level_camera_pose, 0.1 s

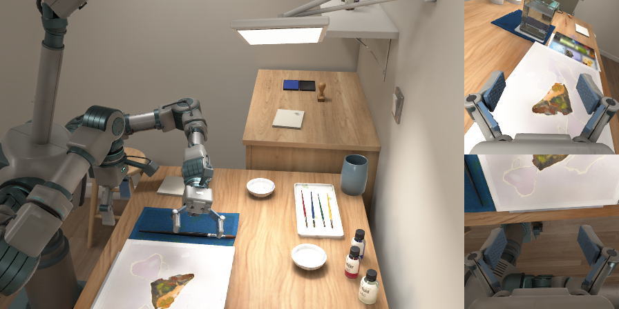R -267 629 865, 0 100 0, -15 0 -99, 96. L -89 726 900, 9 22 -97, -95 -28 -15, 96. Base. Camera 867, -1 49 87, 100 1 0
R433657466500600500485500401096 L478681475509522403405472485096 B500500500

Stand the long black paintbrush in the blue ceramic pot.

L481691476514550414413465465096
